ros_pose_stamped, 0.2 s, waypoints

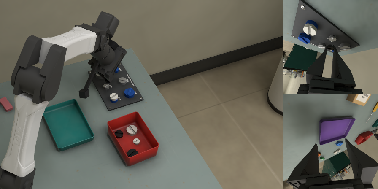R 231 -64 91, 26 53 -81, -35 83 44, 75. L 439 601 45, 44 25 -86, -49 87 0, 18. Camera 38 -350 1120, 33 59 -74, 90 -42 6
right_pose: {position: {x: 0.2311, y: -0.0638, z: 0.0907}, orientation: {x: -0.140, y: 0.940, z: 0.258, w: 0.176}}
right_gripper: {position: 0.0750}
left_pose: {position: {x: 0.4387, y: 0.6011, z: 0.0454}, orientation: {x: -0.243, y: 0.933, z: 0.066, w: 0.255}}
left_gripper: {position: 0.0180}

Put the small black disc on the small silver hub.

right_pose: {position: {x: 0.2309, y: -0.0638, z: 0.0907}, orientation: {x: -0.140, y: 0.940, z: 0.258, w: 0.176}}
left_pose: {position: {x: 0.4355, y: 0.6001, z: 0.0406}, orientation: {x: -0.250, y: 0.934, z: 0.065, w: 0.245}}
left_gripper: {position: 0.0142}
